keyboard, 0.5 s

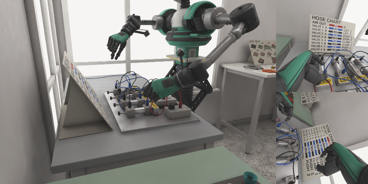R -119 129 964, -36 93 -6, -35 -19 -92, 14, tips 15 26 125, 15 68 125, 6 43 74, -10 40 66, -22 39 59. L 54 256 749, -35 68 64, 89 3 46, 17, tips 15 -24 124, 15 -69 125, 7 -44 73, -10 -41 63, -22 -39 57. Base. Camera 365, 0 31 95, 100 0 0

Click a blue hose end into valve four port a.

R> x1 L> d34 r76 w41 i3 q9 j7 x3 thumb 0 -1 0 middle 0 2 0 ring 0 1 2 little 0 0 2
